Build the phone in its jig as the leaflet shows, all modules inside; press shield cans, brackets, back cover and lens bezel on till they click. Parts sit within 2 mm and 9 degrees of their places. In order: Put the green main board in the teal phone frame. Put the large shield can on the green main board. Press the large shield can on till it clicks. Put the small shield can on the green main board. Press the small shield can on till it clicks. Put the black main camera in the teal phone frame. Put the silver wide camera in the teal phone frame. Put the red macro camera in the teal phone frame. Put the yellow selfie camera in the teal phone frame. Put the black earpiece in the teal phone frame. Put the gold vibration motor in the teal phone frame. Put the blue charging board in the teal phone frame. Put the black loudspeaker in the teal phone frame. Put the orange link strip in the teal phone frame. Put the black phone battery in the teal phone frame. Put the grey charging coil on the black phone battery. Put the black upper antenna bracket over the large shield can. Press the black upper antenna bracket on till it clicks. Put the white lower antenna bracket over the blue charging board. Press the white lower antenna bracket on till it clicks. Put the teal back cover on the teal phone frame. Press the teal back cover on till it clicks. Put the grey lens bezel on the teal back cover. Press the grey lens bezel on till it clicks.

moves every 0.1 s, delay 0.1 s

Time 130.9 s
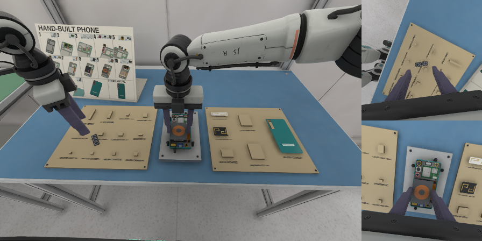C550 R498606328500600500600500499055e566520301 L421595325500600500446500584063e372533269 E502550

R500505499
R500505500
R500504500
R500502500500500500510
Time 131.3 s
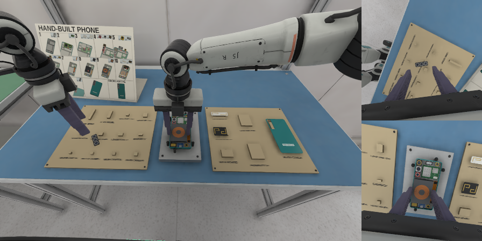C550 R498609328500600500600500499055e566521301 L421595325500600500446500584063e372533269 E502550

R500501500500500500506
hold
hold
hold
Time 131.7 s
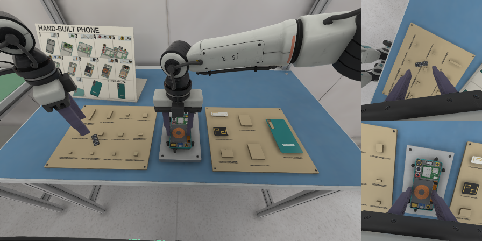C550 R498609328500600500600500499065e566521301 L421595325500600500446500584063e372533269 E502550

hold
hold
hold
R500495500500501500500
R501490500500503500500
